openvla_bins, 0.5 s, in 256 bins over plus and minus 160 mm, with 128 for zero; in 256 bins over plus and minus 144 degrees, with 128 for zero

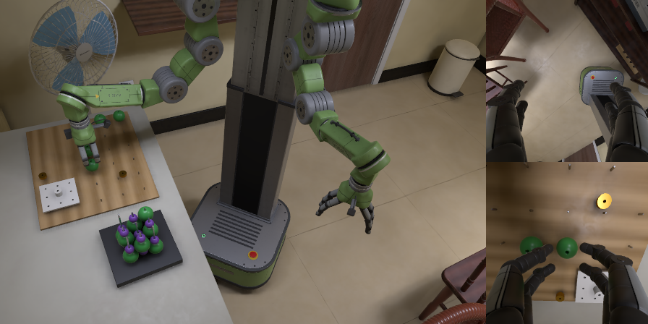R -523 -21 1440, -8 67 74, 45 69 -57, 39, tips 18 -28 147, 18 28 146, -18 28 146, -18 -28 147. L 300 161 1249, -8 67 74, -93 -32 19, 126, tips 18 74 147, 18 -74 147, -18 -74 147, -18 74 147. Base. Camera 1993, 8 -67 -74

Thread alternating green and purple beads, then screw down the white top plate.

127 136 135 128 128 128 79 128 128 128 128 128 128 128 128 128 128 128 128 128 128 128 128 128 128 255 128 128 128 128 128 128 128 128 128 128 128 128 128 128 128
